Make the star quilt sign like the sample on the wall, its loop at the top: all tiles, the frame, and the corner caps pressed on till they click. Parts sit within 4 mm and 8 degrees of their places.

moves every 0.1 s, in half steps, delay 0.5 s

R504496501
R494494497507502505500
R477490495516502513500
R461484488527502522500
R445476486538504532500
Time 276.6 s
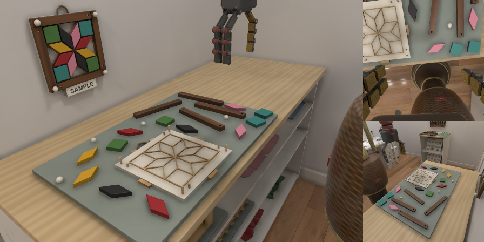C527 R538549433500600501565499576132e609415391

R442474483539506536500
R444474482535504537500
R448478484531502537500
R448478484527502536500
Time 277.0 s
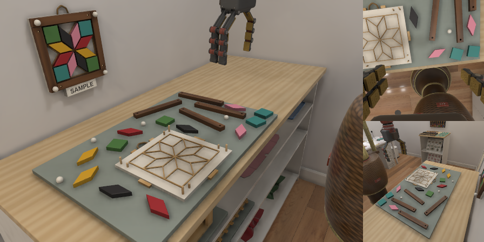C527 R532548432492599512567496575132e612414387

R452478483525500536500
R462480486520500531500
R475484490515500522500
R486490496508500513500
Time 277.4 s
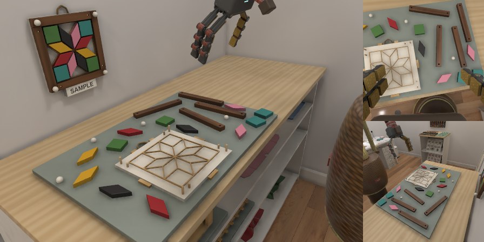C527 R520543428468587538570495571132e619415380

hold
hold
hold
hold
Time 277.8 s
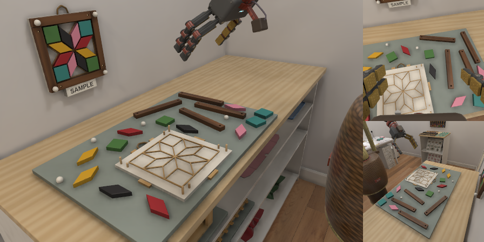C527 R511540425452572550572499570132e625424377

hold
R504494501
R508492501
hold
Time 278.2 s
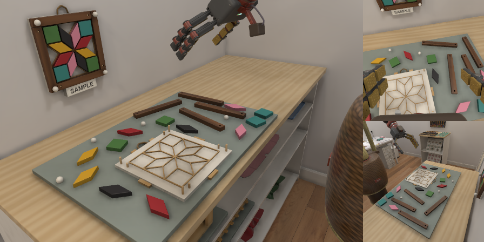C527 R510540425450570551571500570132e625425377

hold
hold
hold
B505504500
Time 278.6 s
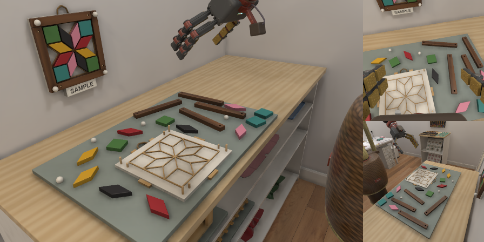C527 R510539425450570551571500570132e626425377

B515511500
B525519500
R492502501500500498500 B531524500
B534526500
B532524500
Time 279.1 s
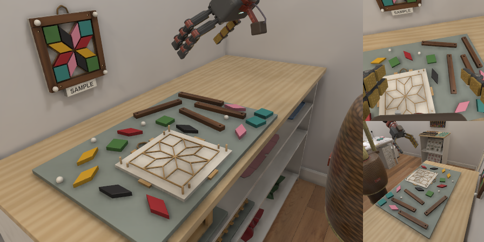C527 R510539425450570551571501570132e625425377

B526519500
B516512500
hold
hold
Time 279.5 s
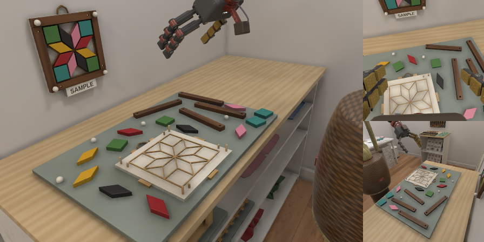C527 R493539426450570551571500570132e609425378

hold
hold
hold
hold
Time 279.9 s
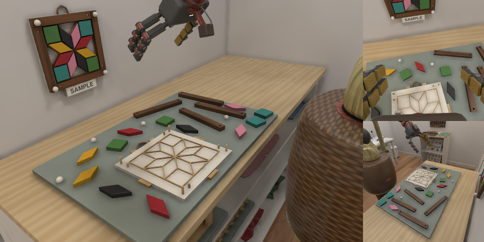C527 R484539426450570551571500570132e601425379

hold
hold
R521498521501498492460
R536508546501496482460
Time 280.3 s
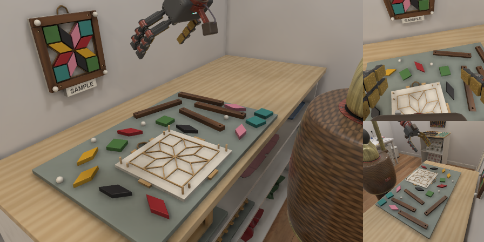C527 R485539426450570551571500570132e600425379

R549526566498492471460
R556544575495488463500
R553562568492486460460
R545574553487482462460e424498549
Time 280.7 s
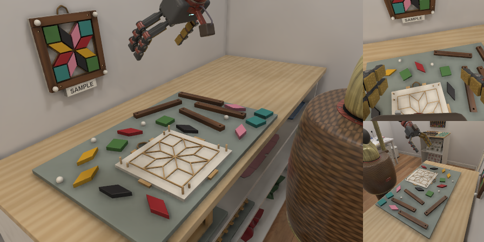C527 R485539427450571551571499570132e600424379

R537582540483478463460e423514553
R528582526481476467460
R523588520478474470460
R520600517474472472460
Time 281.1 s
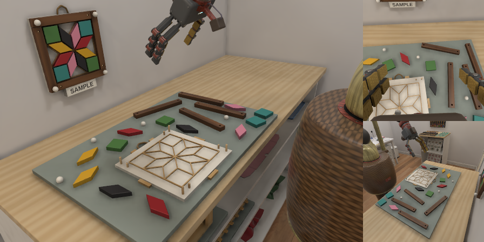C527 R495547441464582545563486576120e589418385

R514608514472470474462
R511606508473472478500
R510596503478476485500
R508578499485484492500
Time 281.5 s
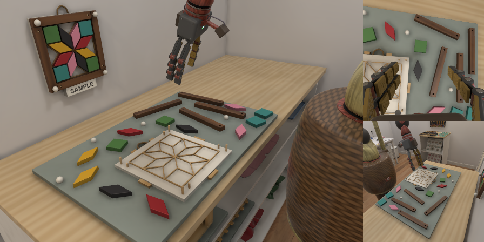C527 R502565449481594529545482587084e572421398

R506558499491490495500
R502536498496494497500
R502520500498498500500
R502506500
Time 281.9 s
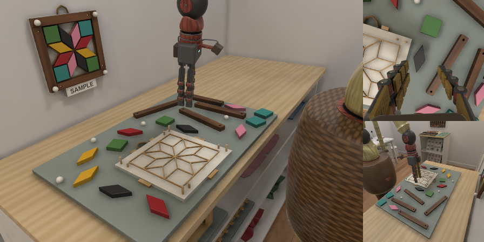C527 R504589452496600507524495597047e553434416

hold
hold
hold
hold
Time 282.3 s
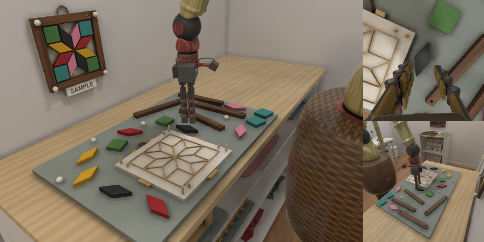C527 R505601452500600500517500599041e548441421

R502498500
R500498500
hold
hold
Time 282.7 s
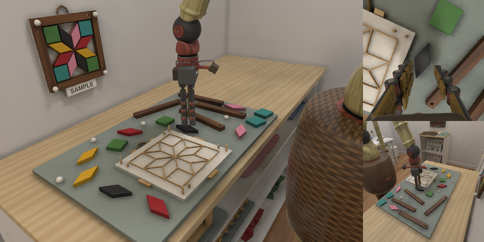C527 R505602452500600500517500599041e547441421

R504514499500498500500
R505530497
R503532496
R500522500
R502510500
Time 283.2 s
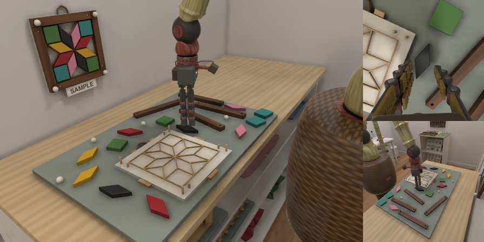C527 R504602452500600500517500599041e547441421

hold
hold
R504496501500500500460
R502498500
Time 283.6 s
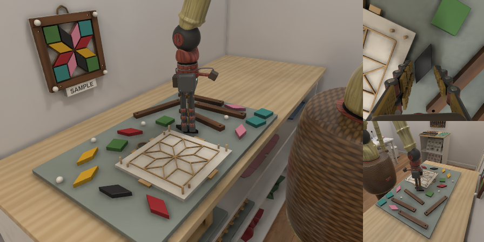C527 R504609452500600500516500599041e544446423

hold
hold
hold
hold
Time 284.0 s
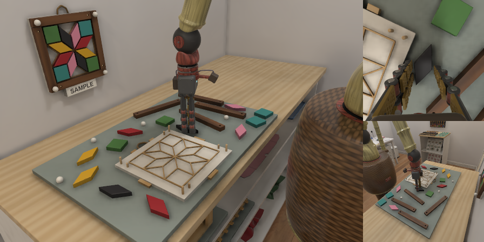C527 R505609451500600500516500599041e544446424

hold
hold
R502494500
R502480500
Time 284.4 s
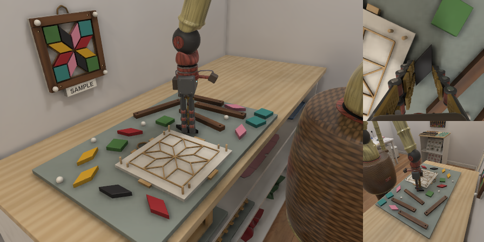C527 R505609452500600500516500599033e544446424

R503462496
R494444483500496502500
R483436465500492500500
R469450439500486500500
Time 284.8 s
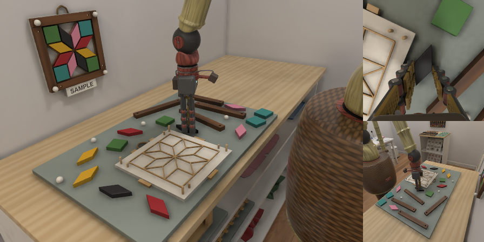C527 R505609452500600500516500599032e544446424

R455472419500480500500
R449490408498478500500
R447496405498478500500
R451500410498478502500
